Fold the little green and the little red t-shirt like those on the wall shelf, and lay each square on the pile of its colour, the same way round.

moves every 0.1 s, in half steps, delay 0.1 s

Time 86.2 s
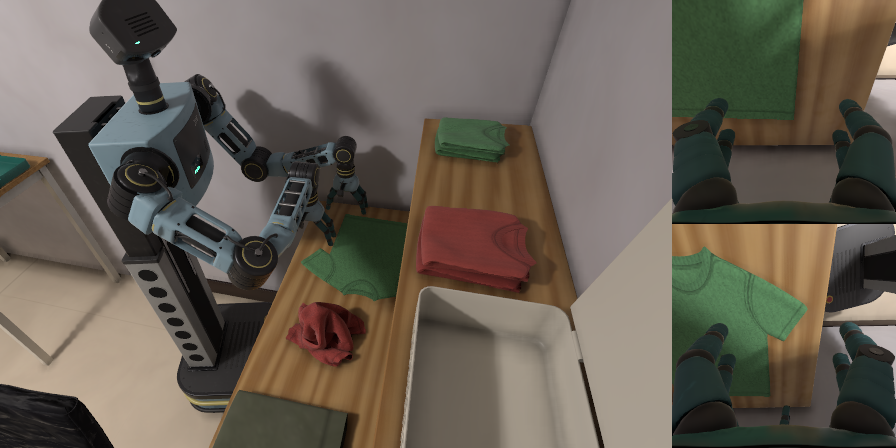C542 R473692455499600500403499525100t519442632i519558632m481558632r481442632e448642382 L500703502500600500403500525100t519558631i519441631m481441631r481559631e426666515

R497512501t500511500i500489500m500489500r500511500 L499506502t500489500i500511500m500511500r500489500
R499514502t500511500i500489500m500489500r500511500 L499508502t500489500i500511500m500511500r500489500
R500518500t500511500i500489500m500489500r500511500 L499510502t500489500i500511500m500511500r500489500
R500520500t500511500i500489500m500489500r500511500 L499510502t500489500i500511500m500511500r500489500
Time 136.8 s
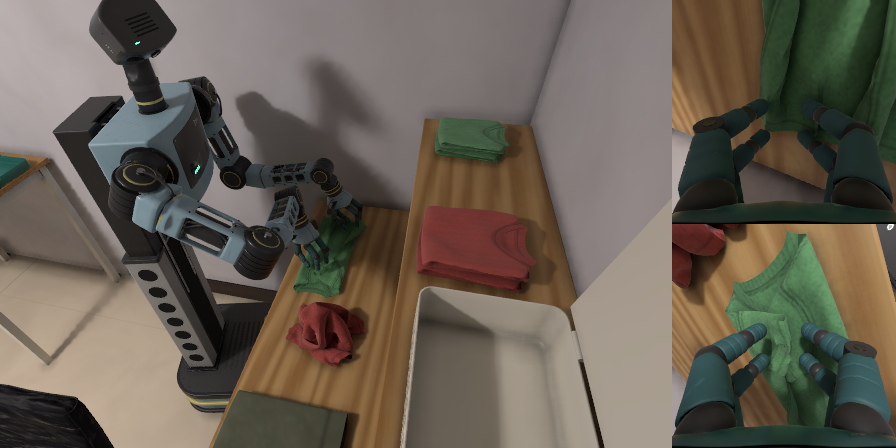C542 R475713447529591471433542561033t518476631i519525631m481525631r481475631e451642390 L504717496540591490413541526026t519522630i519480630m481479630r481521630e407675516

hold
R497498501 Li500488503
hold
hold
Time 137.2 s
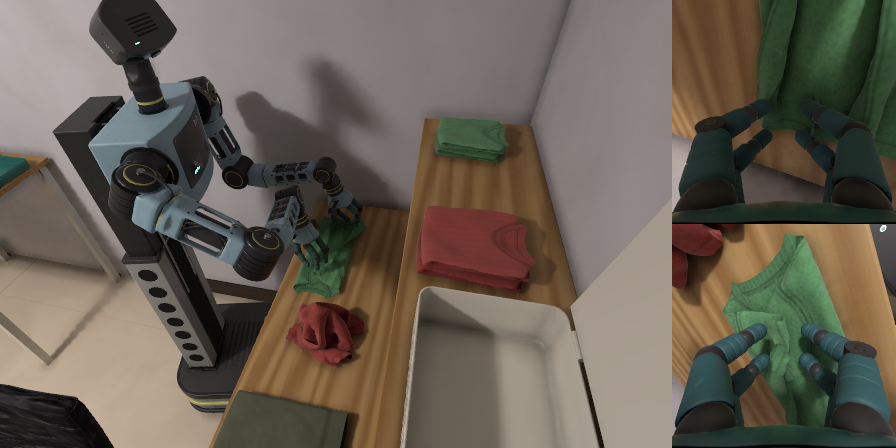C542 R474713447528592472432539562033t518476631i519525631m481525631r481476631e451642389 L503717496536593491411537526030t519524631i519477631m481477631r481522631e409674516

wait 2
L499498497501502503500t500498500i500501500m500501500r500499500
L501496498502502505500t500489496i500515495m500516495r500485495
L506496496504506511500t500479492i500530487m500530487r500470487
L512494497504508515500t500474488i500537480m500537480r500463480
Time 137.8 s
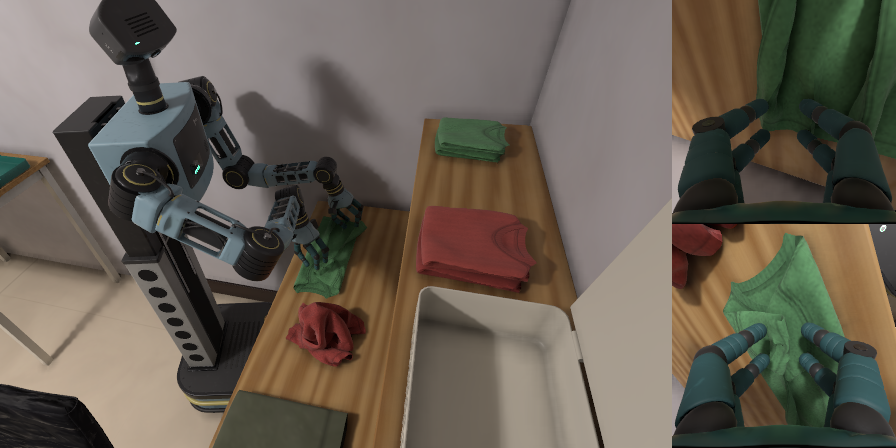C542 R474713447528592472432540562033t518476631i519525631m481525631r481476631e451642389 L504716496535593492411536527017t519517629i519483629m481484629r481516629e411673516

L516494494506510520500t500507503i500491504m500490504r500510504
L518492493508512523500r500515506
L518492493509514524500
hold
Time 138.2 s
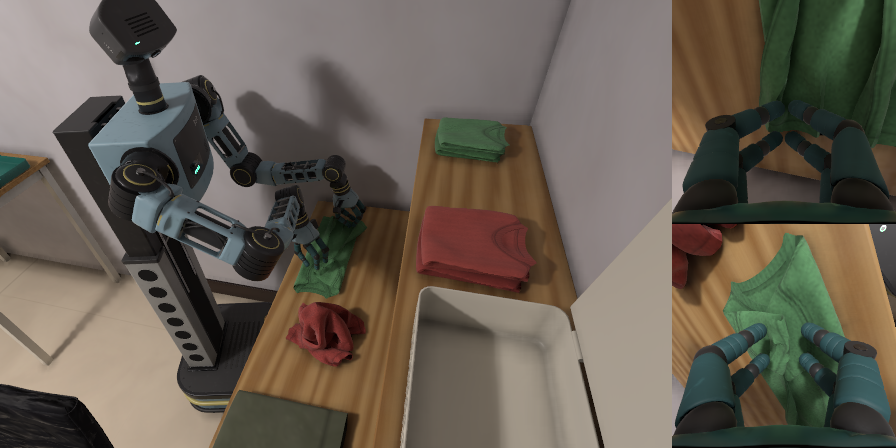C542 R474713447528592472432540562033t518476631i519525631m481525631r481476631e451642389 L506716495523597493409524534016t519517630i519486629m481485630r481515629e420669515

L505494498505506509500m500497501
hold
hold
hold
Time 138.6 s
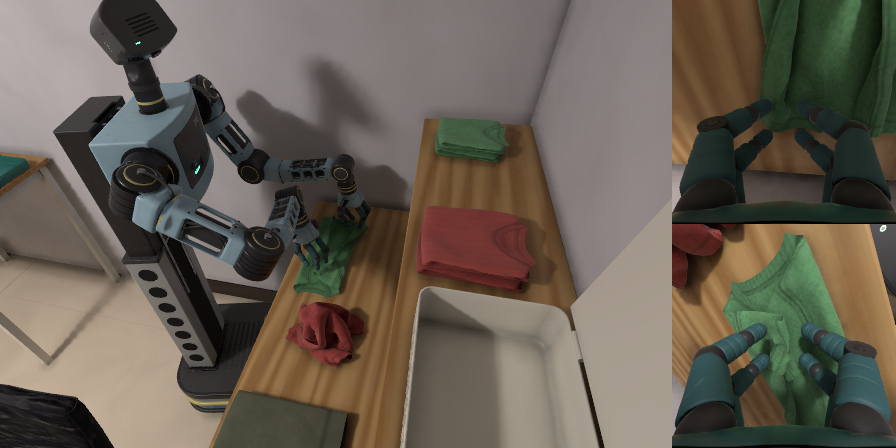C542 R474713447528592472432540562033t518476631i519525631m481525631r481476631e451642389 L507715494517598495409518538023t519520631i519480631m481480631r481520631e423668514

hold
L497498501t500499500i500502500m500502500r500499500
L495498502t500496500i500504500m500505500r500496500
L492498503i500504500
L492500503t500496500i500504500m500505500r500496500
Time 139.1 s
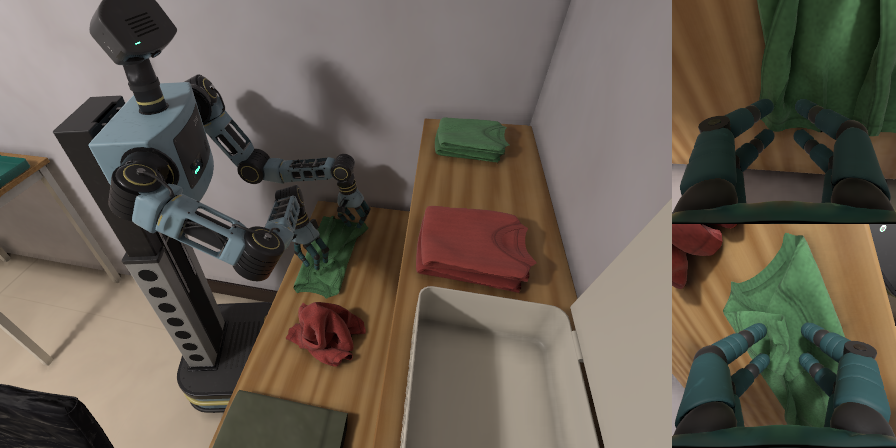C542 R474713447528592472432540562033t518476631i519525631m481525631r481476631e451642389 L507715495517598495409518538017t519517631i519483631m481483631r481517631e423668514

L492500503t500496500i500504500m500505500r500496500
Lt500496500i500504500m500505500r500496500
L495498502t500496500i500504500m500505500r500496500
L495498502t500496500i500504500m500505500r500496500
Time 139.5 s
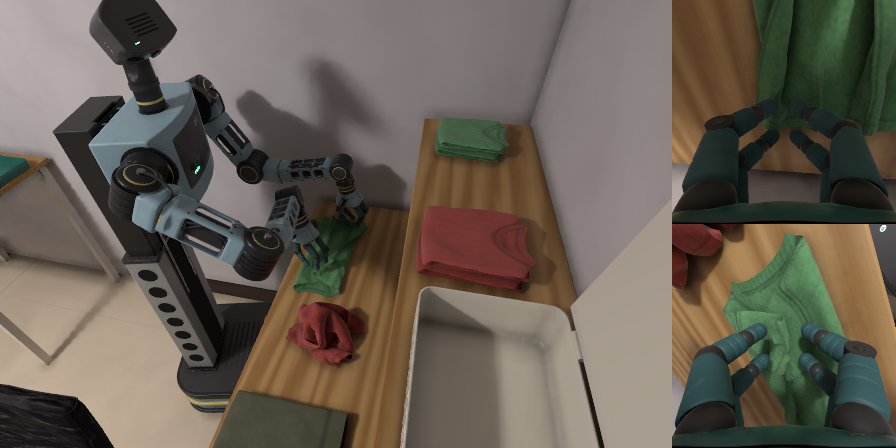C542 R474713447528592472432540562033t518476631i519525631m481525631r481476631e451642389 L506715495517598495409518538008t519512631i519488631m481489631r481513631e422669515

L495498502t500496500i500504500m500505500r500496500
L495500502t500496500i500504500m500505500r500496500
Lt500496500i500504500m500505500r500496500
Lt500496500i500504500m500505500r500496500
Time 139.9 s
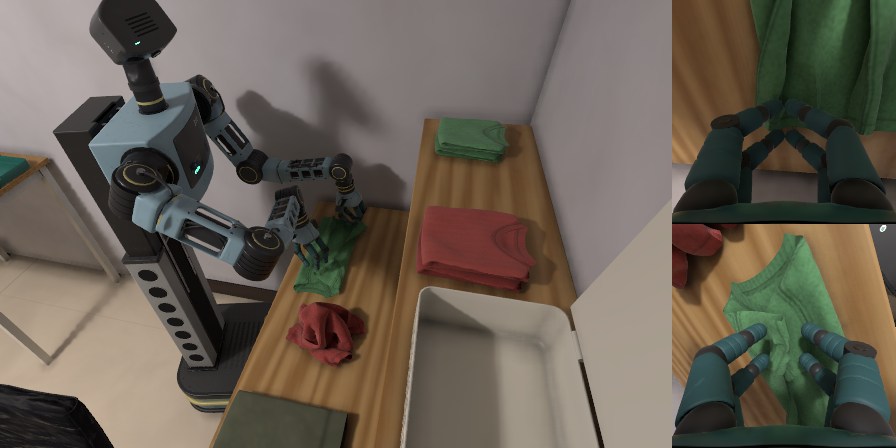C542 R474713447528592472432540562033t518476631i519525631m481525631r481476631e451642389 L506715495517598495409518538000t519507631i519492631m481494631r481509631e422669515

Lt500496500i500504500m500506500r500496500
Lt500495500i500499500r500495500
Lt500495500i500500499r500494500
Lt500495499i500500499r500493499
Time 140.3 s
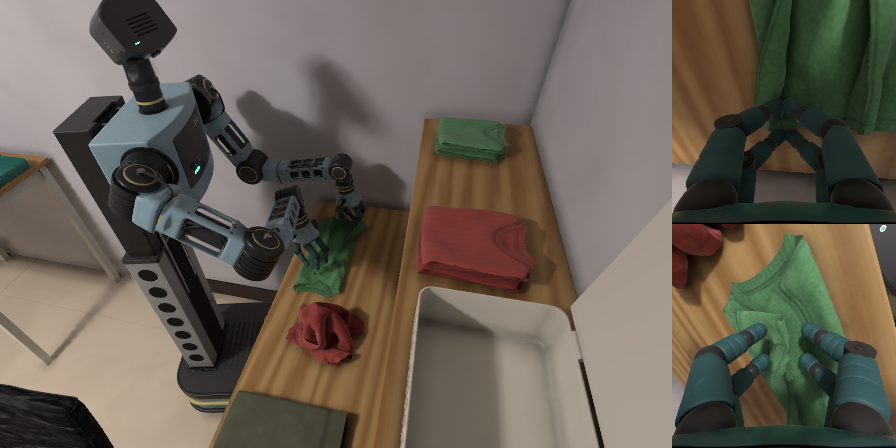C542 R474713447528592472432540562033t518476631i519525631m481525631r481476631e451642389 L506715495517598495409518538000t519504632i519490632m481495633r481508633e422669515

L498502499500502500500t500498499i500504499m500506498r500495498
L500504500t500492496i500515494m500516492r500485493
L500504500502504501500t500483490i500528485m500529482r500472483
L500504500t500475483i500538473m500539469r500462471
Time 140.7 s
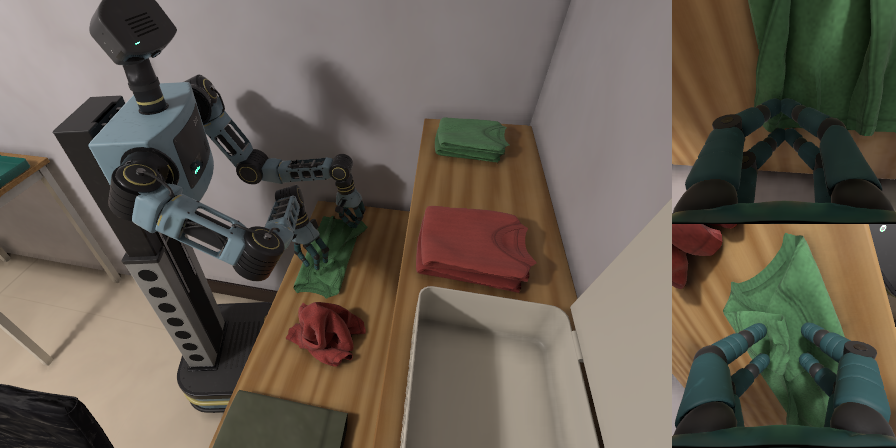C542 R474713447528592472432540562033t518476631i519525631m481525631r481476631e451642389 L506716495517598495410517539000t519503631i519492631m481496633r481507633e422669515

L500504500500504500500t500474482i500538471m500540466r500461468
hold
L498500499500500496500i500538471
L496498500497498492500
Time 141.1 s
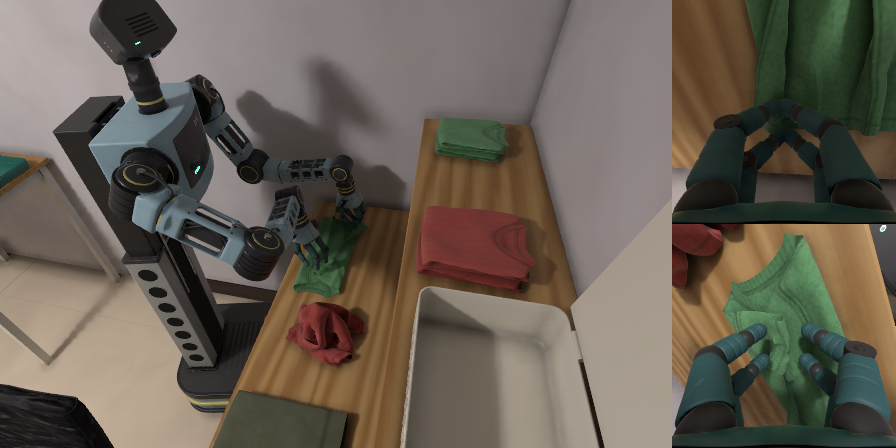C542 R474713447528592472432540562033t518476631i519525631m481525631r481476631e451642389 L506717495517598495410517540000t519502630i519492631m481497633r481506632e422669515

L491498500496496485500
L488500503494494480500
L485502504491492474500
L485502504490490474500
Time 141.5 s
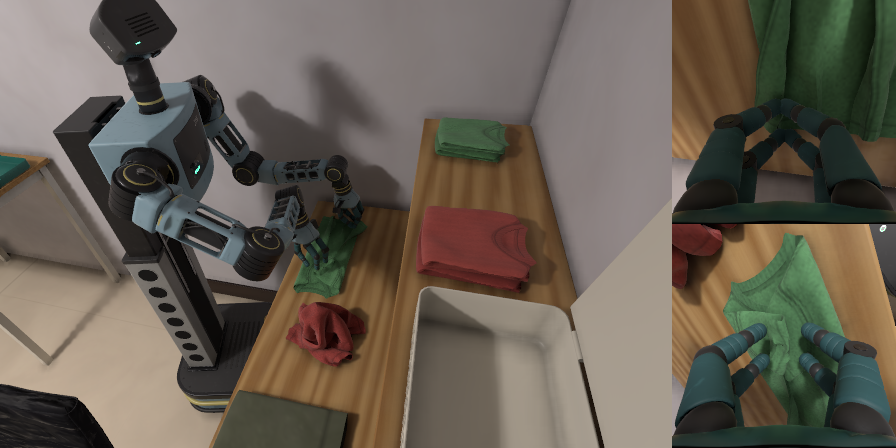C542 R474713447528592472432539562033t518476631i519525631m481525631r481476631e451642389 L505717496527596493411528537000t519502630i519492631m481497633r481506632e415672516

L485500504490490474500
L486500503490492474500
L488500503491494474500
L488502503492494477500
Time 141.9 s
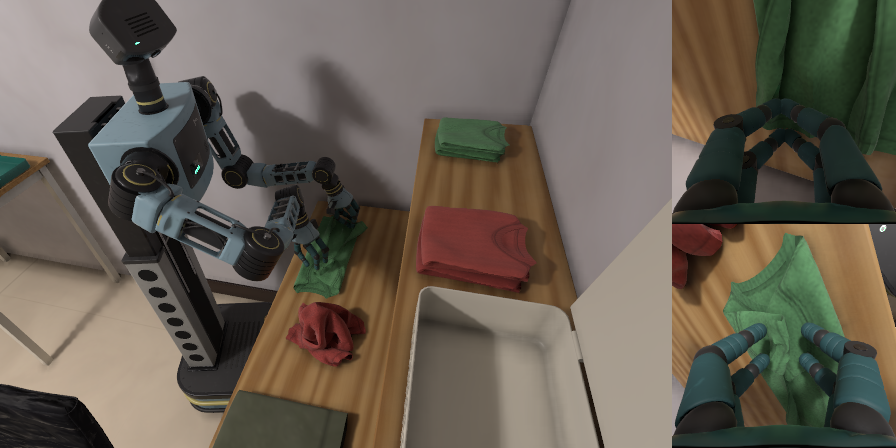C542 R474713447528592472432539562033t518476631i519525631m481525631r481476631e451642389 L503717496542590489415543530000t519502630i519492631m481497633r481506632e405675517

L488504502492494477500
L488506502492496479500
L490508502492496479500t500501499i500505498m500503497r500495497
L490508502493496482500t500502500i500503499m500501498r500496498
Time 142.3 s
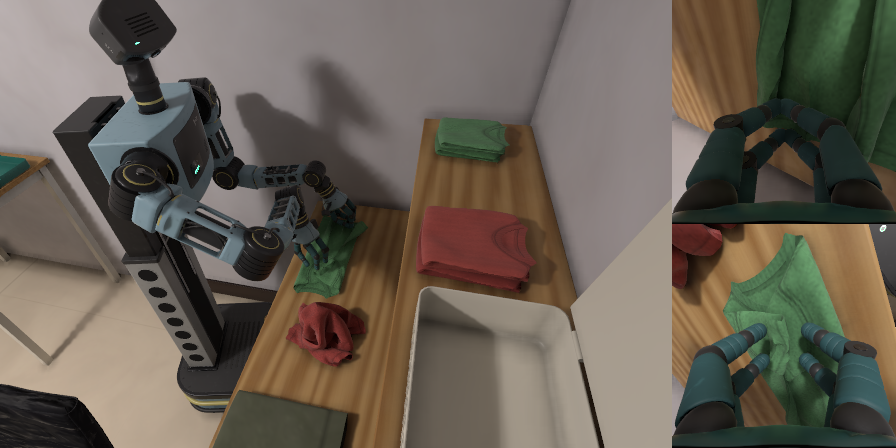C542 R474713447528592472432539562033t518476631i519525631m481525631r481476631e451642389 L502717496553584486420555526000t519502631i519492631m481496633r481506632e398676518

L492506503494496484500t500500499i500505498m500503496r500495497
L493504501496498489500t500496498i500508496m500508495r500491495
Lt500498499i500505498m500505497r500495497
L498500499499500497500t500492496i500511494m500515493r500488494
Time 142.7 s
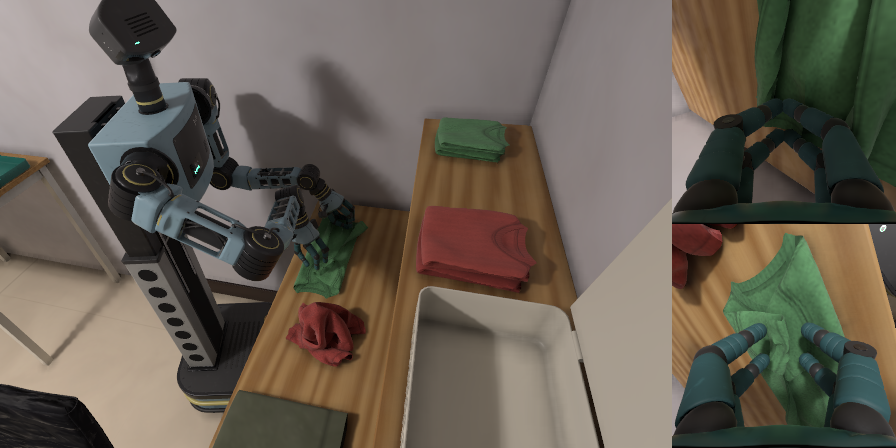C542 R474713447528592472432540562033t518476631i519525631m481525631r481476631e451642389 L501718497559579485424561523000t519505631i519493631m481494631r481506631e393677519

L498500499t500482490i500525484m500529482r500474484
Lt500474483i500536473m500540470r500463472
Lt500474483i500536472m500539469r500463471
Lm500539469
L500496500t500478486i500533476m500535473r500466475
L501490498502502505500t500493495i500517490m500517489r500483489
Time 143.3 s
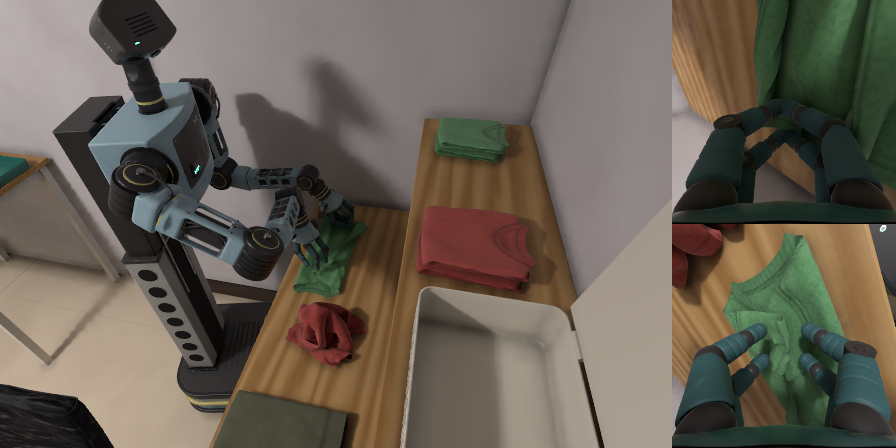C542 R474713447528592472432540562033t518476631i519525631m481525631r481476631e451642389 L501718497559579485424561523000t519503630i519493631m481497631r481506631e393677519

L503484497504504511500t500511500i500495498m500492498r500506498
L506478496508506517500t500518501i500485501m500482500r500515500
L511474496511506520500r500515501
L511476496511508524500
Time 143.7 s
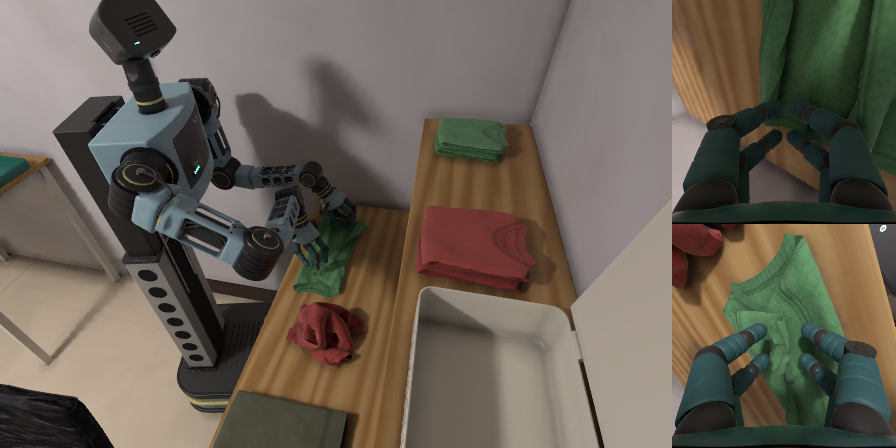C542 R474713447528592472432540562033t518476631i519525631m481525631r481476631e451642389 L502716496553584486421554527018t519518631i519483631m481484631r481517631e398676519

L511482496511508524500r500505500
L511490496511510524500i500498500
L513494495511510524500
L515496496512510527500i500501500m500501500r500499500
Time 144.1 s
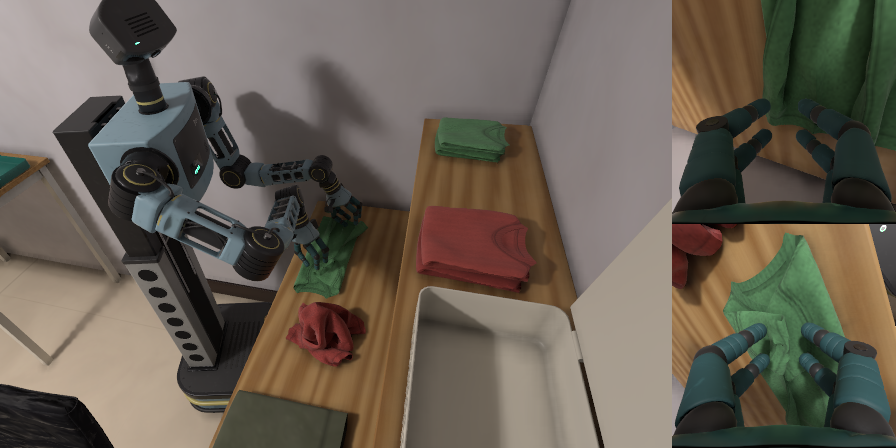C542 R474713447528592472432540562033t518476631i519525631m481525631r481476631e451642389 L504714496539591490415540535026t519521631i519479631m481479631r481522631e408674518

L516498494511512529500i500501500m500501500
L516498494511512529500
L516498494510514528500
L517498496510512528500
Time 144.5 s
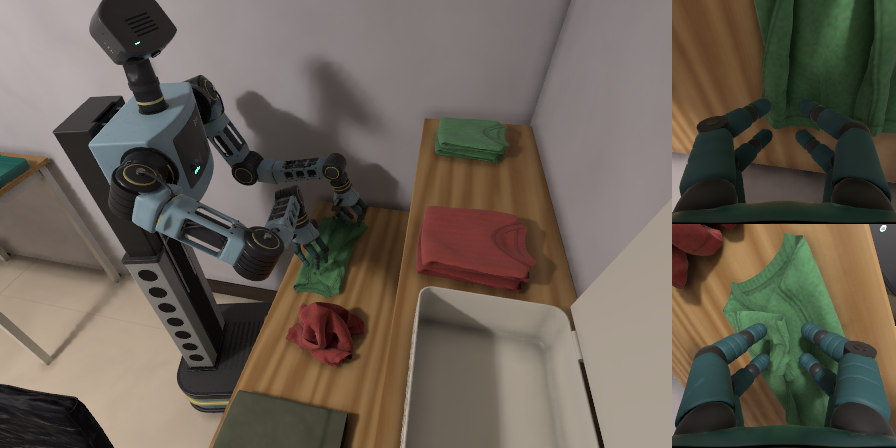C542 R474713447528592472432540562033t518476631i519525631m481525631r481476631e451642389 L507714495525597493413526542025t519521631i519480631m481480631r481521631e417671517

L515498496509512526500
L513498495508512523500
L511498496506510520500
L505500498506508516500
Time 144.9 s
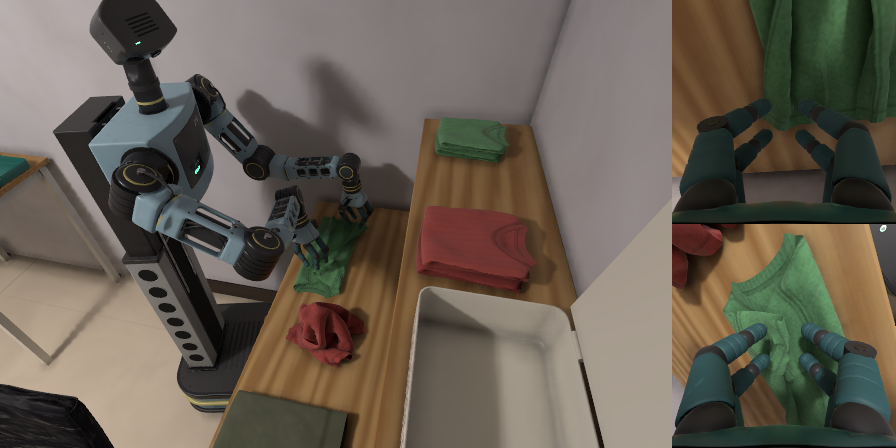C542 R474713447528592472432540562033t518476631i519525631m481525631r481476631e451642389 L509714494508600497414509550025t519521631i519480631m481480631r481521631e430664514

L503504499503506512500
L500508500503504508500
L500512500502504505500
L498518499502504505500
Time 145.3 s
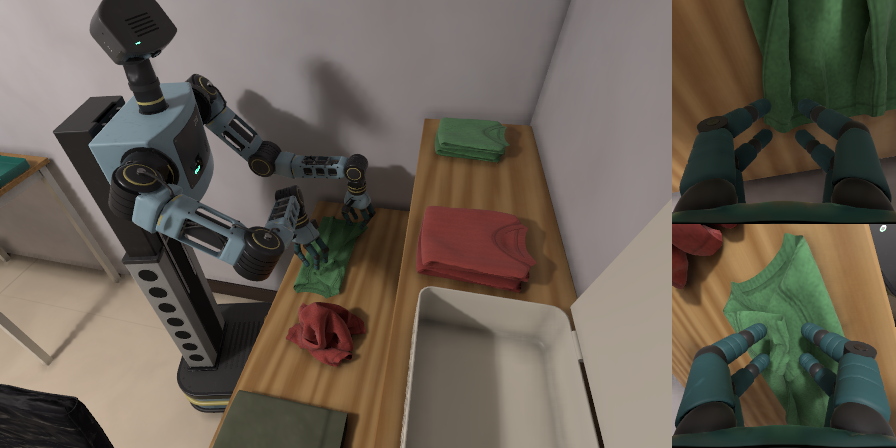C542 R474713447528592472432540562033t518476631i519525631m481525631r481476631e451642389 L510716494502600499415502552025t519521631i519480631m481480631r481521631e434660514

L498520499
L498522499
L497518501
L497512501500500500500
